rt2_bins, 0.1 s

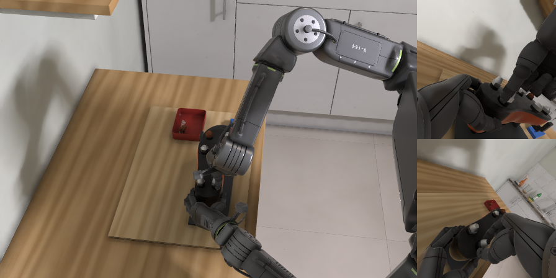R 518 -63 153, 0 0 -100, 39 -92 0, 9, tips 11 23 104, 13 53 105, 6 37 53, -8 34 48, -18 34 44. L 533 -57 107, -1 -97 -26, -100 1 0, 59, tips 13 -5 105, 18 -77 106, 4 -76 105, -10 -75 102, -23 -73 92. Base. Camera 408 816 1118, 10 -72 -68, -99 -14 0

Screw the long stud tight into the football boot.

0 128 128 128 127 129 169 216 128 128 128 128 130 128 128 128 128 128 128 128 128 128 128 128 128 128 128 128 128 115 128 128 128 128 128 128 128 128 128 128 128 128 128 128 128 128 128 128
